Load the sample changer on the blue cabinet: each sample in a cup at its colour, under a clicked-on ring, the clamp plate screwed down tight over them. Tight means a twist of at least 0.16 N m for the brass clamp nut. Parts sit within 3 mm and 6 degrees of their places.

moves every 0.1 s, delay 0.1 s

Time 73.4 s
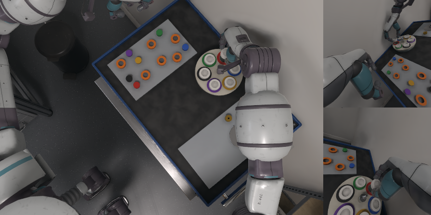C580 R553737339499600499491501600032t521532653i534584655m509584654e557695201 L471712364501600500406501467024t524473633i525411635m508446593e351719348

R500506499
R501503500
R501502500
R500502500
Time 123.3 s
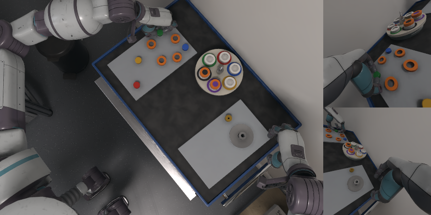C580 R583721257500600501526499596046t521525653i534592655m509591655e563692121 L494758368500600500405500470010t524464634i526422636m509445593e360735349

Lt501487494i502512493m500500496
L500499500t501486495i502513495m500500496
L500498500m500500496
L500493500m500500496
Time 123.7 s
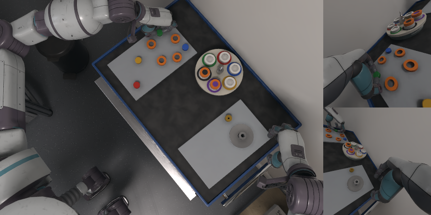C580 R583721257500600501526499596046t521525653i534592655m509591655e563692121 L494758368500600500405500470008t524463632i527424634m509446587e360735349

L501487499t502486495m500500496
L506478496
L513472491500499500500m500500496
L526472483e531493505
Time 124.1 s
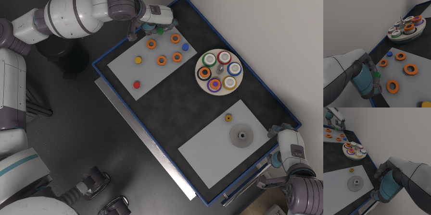C580 R583721257500600501526499596046t521525653i534592655m509591655e563692121 L495751367500600500405500470007t524463633i526424635m509446583e362734350

L538478476500499501500e542494505
L545485471500499501500i503514493m500499498e549496504
L547491470e550499502
L547494470500498500500e550501499
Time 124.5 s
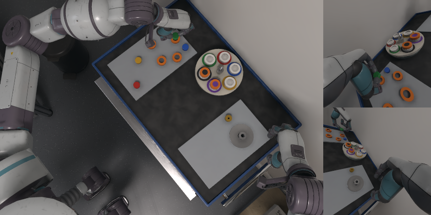C580 R583721257500600501526499596046t521525653i534592655m509591655e563691121 L511743356499600500405499468008t524463633i527424635m509445580e378732351

L546495470e549500497
L543496471501499499500e544497496
L540498473501499499500
L534499477
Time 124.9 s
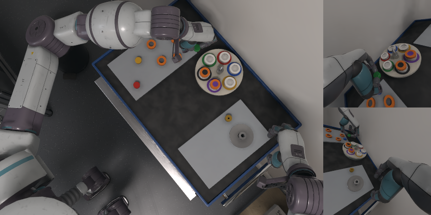C580 R583721257500600501526499596046t521525653i534592655m509591655e563691121 L529741345499600500406499466008t524463633i527424635m509445579e398732351

L527501482
L517502489
L509504494
L503504498
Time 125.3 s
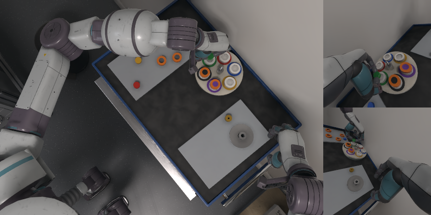C580 R583721257500600501526499596046t521525653i534592655m509591655e563691121 L539742338500600500406500466008t524463633i527424635m509445579e410732348

L501503499
L500502500
L500502500
L500501500t503486494
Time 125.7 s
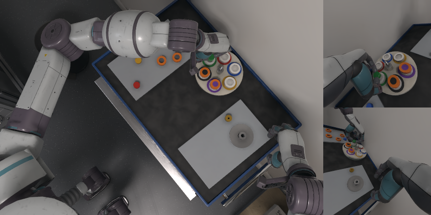C580 R583721257500600501526499596046t521525653i534592655m509591655e563692121 L540743338500600500406500466008t524463633i527424635m509445579e411732348

hold
hold
L500502500496500499500
L500504500492500498500
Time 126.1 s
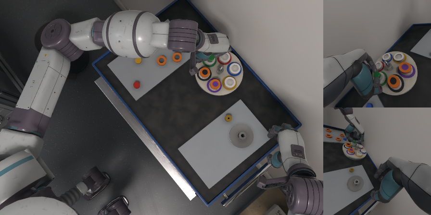C580 R583721257500600501526499596046t521525653i534592655m509591655e563692121 L540743338500600500406500466008t524463633i527424635m509445579e411733348

L500507502491500498500
L499508502493499498500
L500507501
L500504500
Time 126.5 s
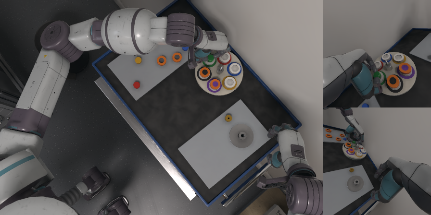C580 R583721257500600501526499596046t521525653i534592655m509591655e563692121 L540746338503599489406499465008t524463633i527424635m509445579e409736348

L499502501
L499501502
L499500501502500501500
L500500500505500502500
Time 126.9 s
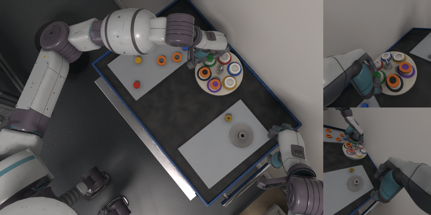C580 R583721257500600501526499596046t521525653i534592655m509591655e563692121 L540747338503599489406499465008t524463633i527424635m509445579e408737348

L501500498509501503500
L501501498510501504500
L501500498507500503500
hold
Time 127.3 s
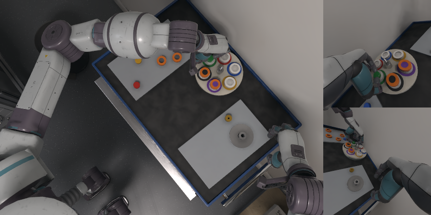C580 R583721257500600501526499596046t521525653i534592655m509591655e563692121 L540747338499600499406499466008t524463633i527424635m509445579e410735348

hold
hold
L500500500500499500500t502493498i501507497
L500500500500498500500t501500500i500501500
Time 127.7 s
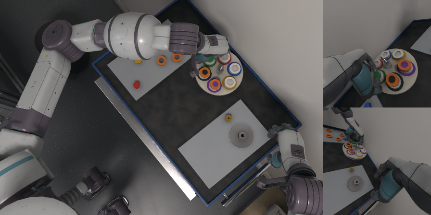C580 R583721257500600501526499596046t521525653i534592655m509591655e563692121 L540747338498600501406499465008t524463633i527424635m509445579e411734348

Lt500501500i500499500
L500500500
L500499500t499501499i500499499
L500497500i500499500
